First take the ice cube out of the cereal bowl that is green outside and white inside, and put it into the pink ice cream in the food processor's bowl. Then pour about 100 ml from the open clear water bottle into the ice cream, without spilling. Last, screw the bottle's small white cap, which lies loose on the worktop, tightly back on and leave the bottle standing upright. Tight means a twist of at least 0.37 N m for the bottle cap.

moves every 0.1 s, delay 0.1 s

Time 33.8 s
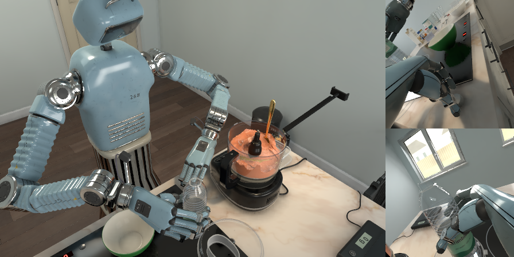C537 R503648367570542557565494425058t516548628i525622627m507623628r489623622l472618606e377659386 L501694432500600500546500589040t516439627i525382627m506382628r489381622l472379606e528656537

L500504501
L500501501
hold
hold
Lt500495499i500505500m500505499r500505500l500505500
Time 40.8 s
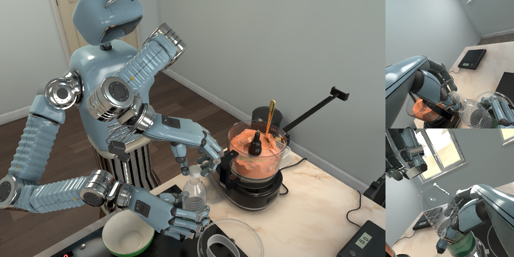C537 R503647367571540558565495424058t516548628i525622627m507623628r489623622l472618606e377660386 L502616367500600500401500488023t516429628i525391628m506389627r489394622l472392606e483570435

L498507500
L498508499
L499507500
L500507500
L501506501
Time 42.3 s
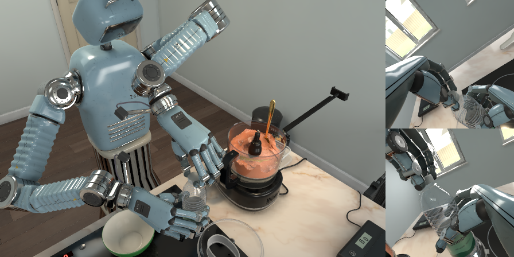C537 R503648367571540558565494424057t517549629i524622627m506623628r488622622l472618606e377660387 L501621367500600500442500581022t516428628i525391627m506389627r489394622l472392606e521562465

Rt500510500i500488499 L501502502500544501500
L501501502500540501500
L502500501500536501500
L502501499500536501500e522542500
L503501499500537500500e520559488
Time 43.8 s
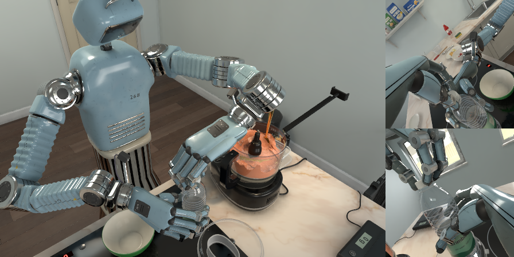C537 R503648367571540558565495424057t517548629i525622628m506622628r489622622l472618606e377660386 L503621368500600500588500548022t516429628i525391627m506389627r489394622l472392606e529597452

Lt500496499i500502500m500502500
Lt500499500i500501500m500501500
Rt499511500i499489499m501493499r500498500 L500499500t500501500i500499500m500498500r500498500l500498500
L499498499t500504500i500496500m500496500r500496500l500496500
L499499499500497500500t500505500i500493500m500493500r500493500l500493500
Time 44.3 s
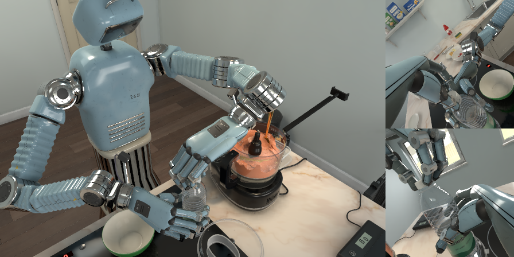C537 R503647367571540558565495424057t516549629i525622628m507622628r488622622l472618606e377660386 L503621368500600500588500548025t516430629i525389628m506387627r489393622l472391606e528596452

L499499500500486500500t500515500i499486500m500487500r500489500l500489500
L500499501500474500500t500510499i500492500m500493500r500491500l500490500e527497536
L500499501500462499500t500504498i500499499m501500500
L499499501499456500500m500505500e518466544
L497498501498459501500i500503500m500504500e503449535
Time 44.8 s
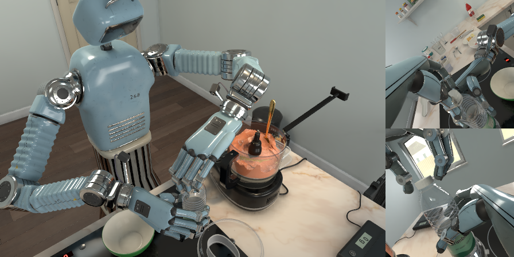C537 R503647367571540558565495425056t516549629i525622628m507623628r488622622l472618606e377660386 L503622367502600502556498583047t516442628i525380627m507379627r489382622l472378606e538589469

L497499502499463501500t500499500e489443524
L498499501499465501500
L499499501499465500500e476459499
L500499500500465500500e470463490
L499498499500462500500
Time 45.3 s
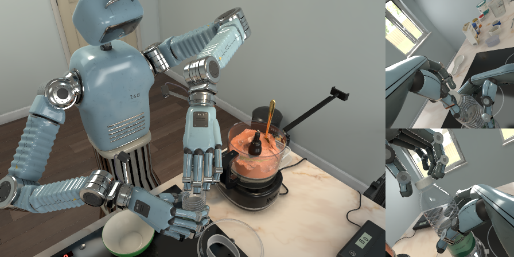C537 R503647367571540558565495425056t516549629i525622628m507623628r488622622l472618606e377660386 L502622367500600501489499599043t516441627i525382627m506381627r489381622l472378606e527564473

L499498499500455499500e456475469
L500498499500450499500
L500498499500449498500
L500499499500450498500e441503453
L501499499500450499500
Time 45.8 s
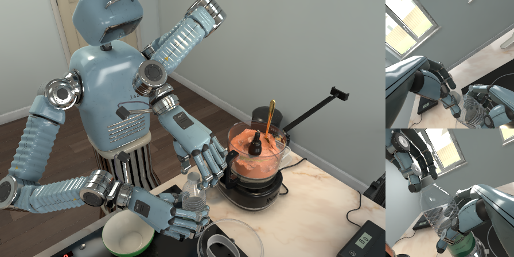C537 R503647367571540558565495424056t516549629i525622628m507623628r488622622l472618606e377660386 L502621367499600500416499554043t516441627i525382627m506381627r489381622l472378606e501558451

L499499500500454499500
L499500501501463499500
L499500501501475499500
L499500501500489499500
hold
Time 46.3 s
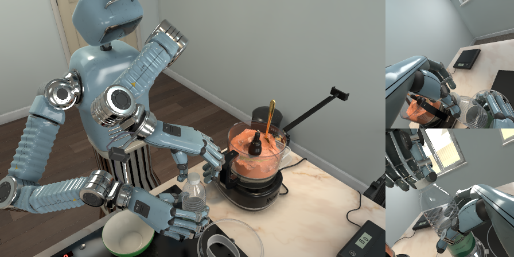C537 R503648367571540558565495424056t516549629i525622628m507623628r488622622l472618606e377660386 L502621366499600500401499489043t516441627i525382627m506381627r489381622l472378606e482571435

hold
hold
Rt501510500 Lt500495499i500505500m500505500r500505500l500505500
hold
Lt500495499i500505500m500505500r500505500l500505500
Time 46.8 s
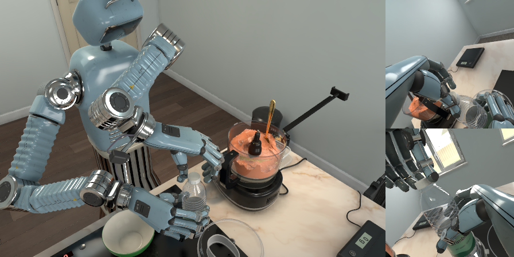C537 R503647367571540558565495424056t516549629i525622628m507623628r488622622l472618606e377660386 L502621366500600500401500489037t516438627i525384628m506384627r489384622l472381606e482570435

Lt500495500i500505500m500505500r500505500l500505500
L500500501t500495502i500505500m500505500r500505500l500505500
Lt500495500i500505500m500505500r500505500l500505500
Lt500497501i500505500m500500499r500505500l500505500
L500499501500499500500t500496499i500502499m500501499r500504500l500505500
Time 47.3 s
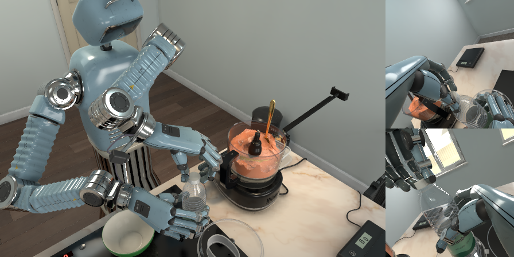C537 R503647367571540558565495424057t516549629i525622628m507623628r488622622l472618606e377660386 L502621366500600500401500489025t516432628i525391628m506390628r489392622l472389606e483570435

Lt500487498i499506499m500504499
Lt501483496i499509498m500506499
L500500500500505500500
L500500500500514500500t502483493i498515497m500513498r500506500l500506500e513482513
L501499501500523500500t502482492
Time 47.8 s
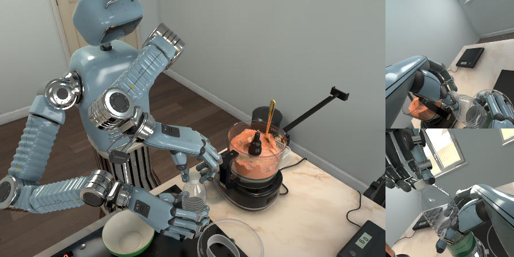C537 R503648367571540558565495424057t517549629i525622628m507622628r488622622l472618606e377660386 L502621366500600500400500494021t516427628i525392627m506389627r489395623l472393606e485567438

L501498502500533500500
L500499502500539501500t502479491i498515497
L499499502500541501500t502477490i498516496m500513497e544481538
L499499501499541501500t502476489m500514497
L500499501500541501500
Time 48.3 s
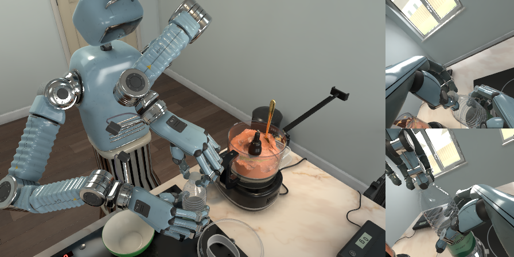C537 R503647367571540558565495425057t517549629i525622628m507622628r488622622l472618606e377660386 L502621367501600500419500558019t516428627i525394627m507390628r489400623l472398606e507556457

L501499502500541501500e545507537
L501499502500540501500
L500499502500539501500
L501499501500538501500
L502499500500536501500
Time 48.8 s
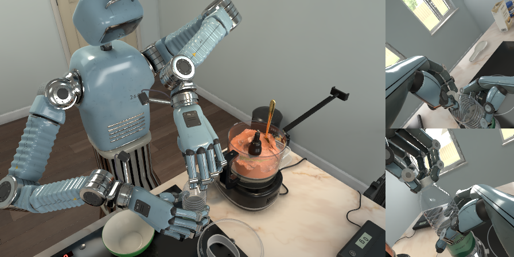C537 R503647367571540558565495424057t517549629i525622628m507622628r488622622l472618606e377660386 L502622368501600501482499598019t516427627i525394627m507389628r489400623l472398606e528564474

L502498500499532501500
L502498500499530501500
Rt498510499m499493499r500498501 L501499500500528501500
L501500500501526501500
L501499500501526500500
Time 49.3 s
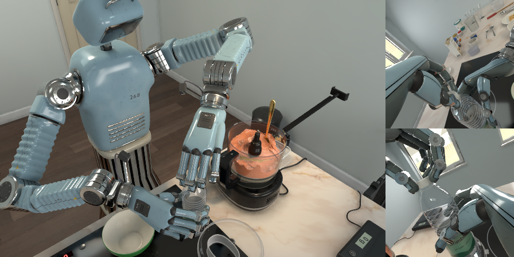C537 R503647367571540557564494424058t517548629i525622628m507622628r488622623l472618606e378661387 L502622367500600500539500592019t520427627i525393628m506390628r489400623l472398606e537582473

L500499500500526500500e497522479
L500499501500526501500t496478490i498517495
L501498500500523501500
L500499500500514500500t495480491i498512496m500515495r500501500
hold
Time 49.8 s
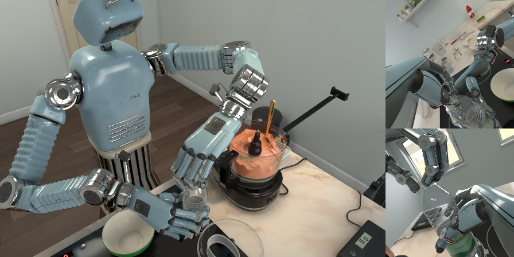C537 R503647367571541557564495424058t518548628i524623628m506623628r488622623l472618606e378661386 L502622367499600499574501567012t521423626i525400626m506390628r489401623l472398606e535591462

hold
L501498501
Lt497488495i499507499m500511497
Rt496510500 Lt499496499i500502500m500503500
Lt500501500i500499500m500499500r500499500l500499500
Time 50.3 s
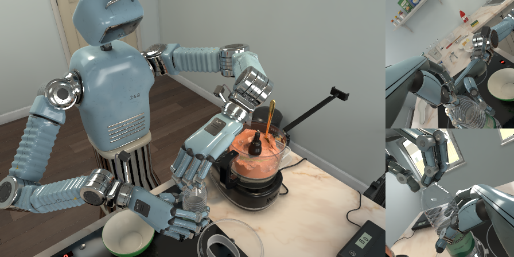C537 R503647367571540558565495424058t518548628i524623628m506623628r488622623l472618606e378660386 L502622367500600500575500566013t521423626i524399627m506390628r488401623l472398606e535591462

Lt499504500i500497500m500497500r500496500l500496500
Lt499503501i500495499m500495499r500494500l500493500
Lt496515500i500485500m500488499r500483501l500484499
Lt496512500i500483500r500486500l501487500
Lt495512499i499486500m500496499r500487499l501489500
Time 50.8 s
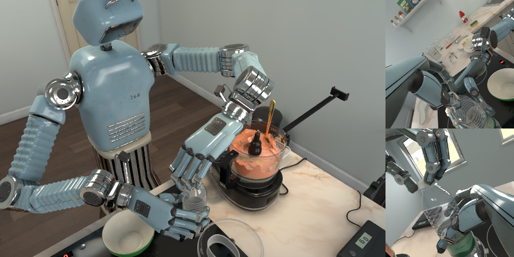C537 R503648367571540558565495424058t515548628i525622628m506623628r488623623l472618606e377660386 L502621367500600500576500565034t520434627i525386627m506380628r489389623l472386606e534591462

Lt498503500i500498500m501504499l500495500
Lt498504501i500503500r500497500l500497500
Lt500498499m500503500
hold
hold
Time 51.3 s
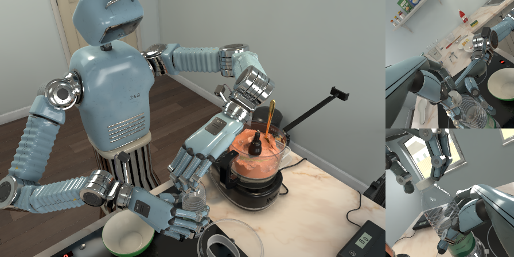C537 R503648367571540558565495424058t514548628i525622628m506623628r488623623l472618606e377660386 L502621367500600500576500565044t516442628i525381627m507381627r489380623l473379606e534591462

hold
Rt501511500r501498500
L500499500
L500499500500498500500
L500499500500491500500
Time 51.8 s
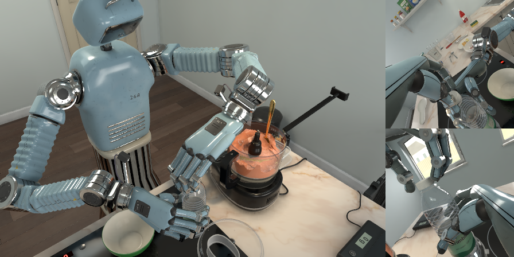C537 R503647367571540558565495424058t515548628i525622628m506623628r489623623l472618606e377660386 L502621367500600500575500566042t516440628i525381627m506382627r489381623l473378606e534591462

L500499501500482500500
L500499501500473500500e508476527
L499500501500466500500
L499499501500465500500
L498499501499466500500e483453514
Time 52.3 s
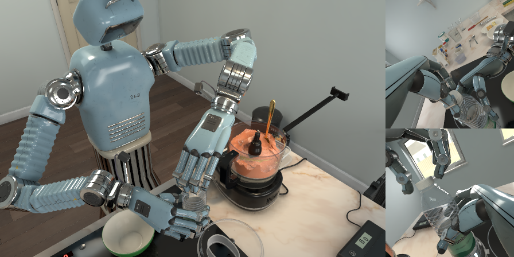C537 R503647367571540558565494425058t515548628i525622628m506623628r489623623l472618606e377660386 L503622367500600501538499593042t516440628i525381627m506382627r489381623l473378606e536577474

L499499500499472500500e478456507
L499499501499479500500
Rt502511500r500498500 L500499501500488500500
hold
L501500500
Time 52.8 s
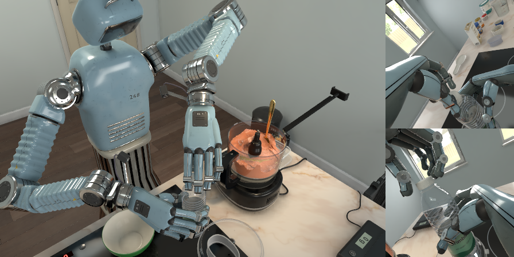C537 R503647367571540558565495424058t516548628i525622628m506623628r489623623l472618606e377660386 L502621367500600500499500600042t516440628i525381627m506382627r489381623l473378606e528563475

hold
hold
hold
Lt500496499i500505500m500505500r500505500l500505500
hold
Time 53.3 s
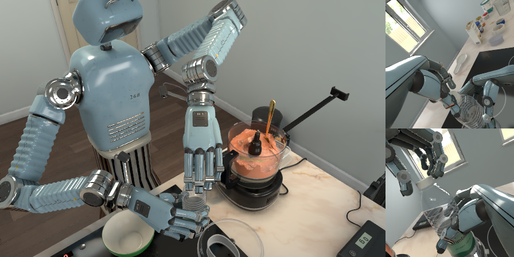C537 R503647367571540558565495424058t516548628i525622628m506623628r489623623l472618606e377660386 L502621367500600500499500600042t516440628i525381627m506382627r489381623l473379606e528563475

Lt500496499i500505500m500505500r500505500l500505500
Lt500495499i500505500m500505500r500505500l500505500
Lt500495501i500505500m500505500r500505500l500505500
Lt500495500i500505500m500505500r500505500l500505500
Lt500496501i500505500m500499500r500505500l500505500
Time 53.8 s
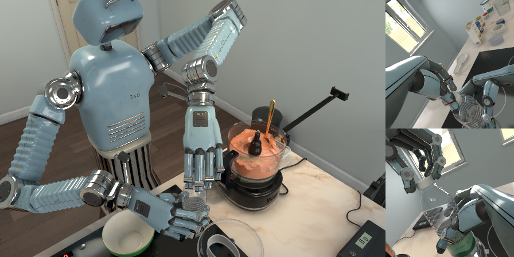C537 R503647367571540558565494424058t516548628i525622628m506623628r489623623l472618606e377660386 L502621367500600500499500600026t516432627i525390627m506390627r489389623l472388606e528563475

Lt500495500i500502500m500501500r500505500
Lt500487497i499506499m500504499
Lt501484495i499509498m500507498
L500500501500505500500t501485496
L500500501500515500500i499510498l500501500
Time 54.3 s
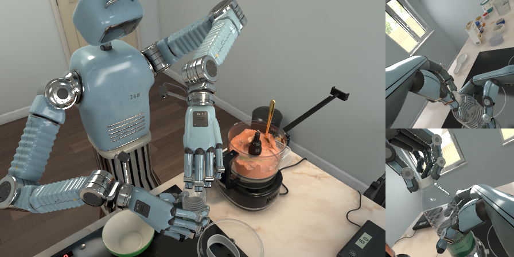C537 R503647367571540558565495424058t516548628i525622628m506623628r489623623l472618606e377660386 L502621367500600500500500600022t516428626i525391627m506389627r489395623l472392606e529564475

L501501501500522500500t501486497i499511498m500508498
L501501500500524500500t501484496i498512497m500509498
L500500500500525500500t500482494i498514497
L499500500500525500500t499481493m500509498
L499500501500519501500t497481493
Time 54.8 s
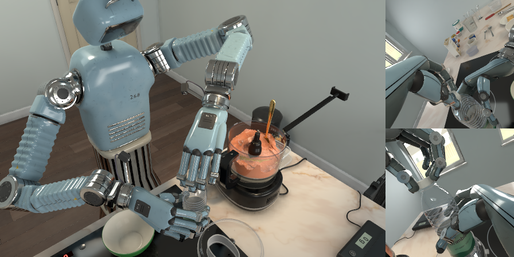C537 R503647367571540558565495424058t517548628i525622628m506623628r489622623l472618606e377661387 L503621367501600500540499592020t520427628i524391627m505389627r489395623l472392606e537580472

R500499501500498500500 L500500501500510501500m501510498
L499500501
hold
hold
hold
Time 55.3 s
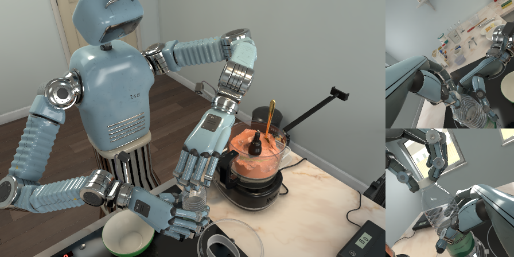C537 R503647367571540558565495424058t517548628i525622628m506623628r489622623l472618606e377660386 L502621367500600500551500586020t520426628i525390627m505389628r489395623l472392606e537583471

L501500500500509500500t495482493
L501500500500516500500e496511484
R500500500 L501500499500519500500
L501499499500518500500
Rt497510500i499487499m501493498r499498500 L500500500500511500500
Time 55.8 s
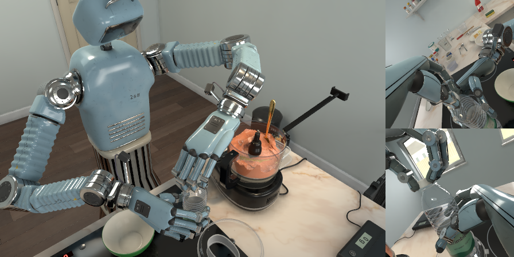C537 R503647367571540558565495424058t518548628i524623628m506623628r489622623l472618606e377660386 L503621367500600500569500573017t519425627i524394627m506388628r489395623l472392606e535589463

Li499508498m501513496
Lt497485494r500504499
hold
Lt498489496i500505499m500510497r500502499
Lt499496499i500502500m500503500r500499500
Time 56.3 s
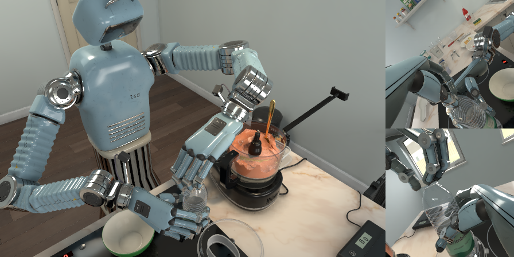C537 R503648367570540559565496425057t518549628i524623628m507623628r488622623l472618606e377660386 L502622367500600500573500568015t517424627i524397626m507387628r488396622l472392606e534589462

Lt500501499i500499500m500499500r500497501l500499500
Lt500504499i499497500m500497500r500495501l500496500
Lt499505499i499495500m500495500r500494500l500494500
Rt496510500 Lt498514500i500487500m500492499r500488500l500488500
Lt498512499i501485500m500495499l500490500
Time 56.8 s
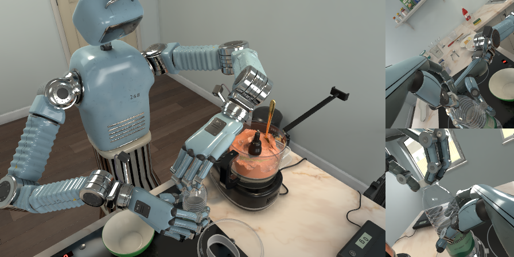C537 R503647367570540559566496425057t517549628i524623628m507623628r488622623l472618606e377659386 L502622367500600500573500568025t518429627i524392627m507383628r488390623l472388606e534589462

Lt499510500i501488500m500500499r500493500
Lt499506501i501498500m500503499
Lt500500502i500503501m500503500
Rt501510500r501498500
R500499501500501500500 Lt501497498
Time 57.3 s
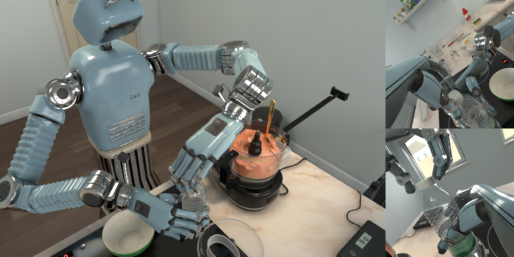C537 R503648367570540559566495425057t513549628i524622628m507623628r488623623l472618606e377660386 L503622367500600500573500568043t516442629i525381627m507382627r488381623l472379606e534589462

Lt500499499
Lt500500499
hold
L500500501
L500500501500499500500
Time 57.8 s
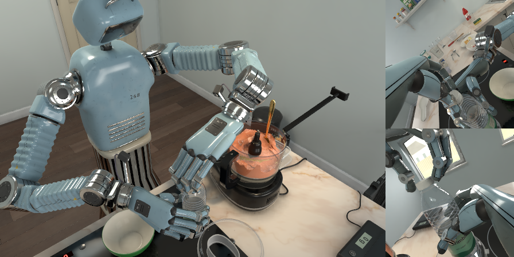C537 R503647367571540558565495424057t514548628i524622628m507623628r489623623l472618606e377660386 L503622367500600500573500568041t516440627i525382628m507382627r488381623l472379606e534589462

Rt502511500 L500500501500491500500
L500500501500481500500
L500499501500471500500
L499499502500464500500e497457528
L498499502499464500500
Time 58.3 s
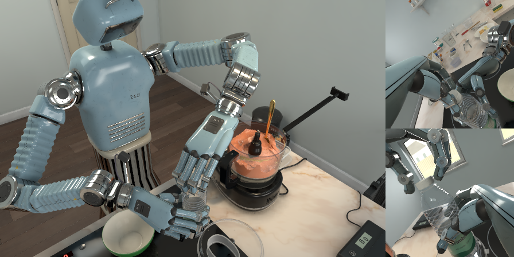C537 R503647367571540558565495424058t515548628i524622628m507623628r489623623l472618606e377660386 L503622367500600501545499589041t516439627i525382628m507382627r488381623l472379606e536578473

L498499501499466500500e474446511
L499499501500470500500
L499499501500474500500
R500500500 L500499501499480499500e475475495
hold
